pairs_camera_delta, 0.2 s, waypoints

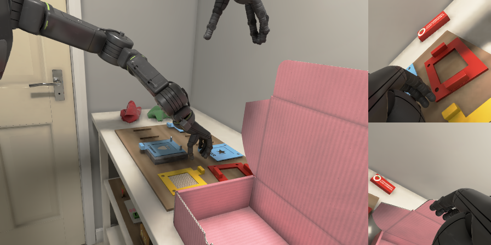R 94 -166 476, -7 94 32, 99 1 17, 81, tips 13 -10 103, 18 89 104, 3 90 105, -11 90 102, -24 88 86. L 44 101 751, -7 94 32, -89 8 -45, 32, tips 13 -17 104, 17 -62 105, 3 -61 105, -11 -63 102, -23 -64 92. Base. Camera 1262, 7 -94 -33

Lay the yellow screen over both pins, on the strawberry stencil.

R: position x=+0 y=+0 z=+0 rotation rx=-0.1 ry=+0.0 rz=+0.0 | L: position x=+8 y=+21 z=+3 rotation rx=+0.0 ry=+0.0 rz=-0.2 grip=-1 thumb thumb_x=+0 thumb_y=+0 thumb_z=+0 index index_x=+0 index_y=+0 index_z=+0 middle middle_x=+0 middle_y=-1 middle_z=+0 ring ring_x=+0 ring_y=+0 ring_z=+0 little little_x=+0 little_y=+0 little_z=+0 | base forward=+0 left=+0 turn_left=+0.0
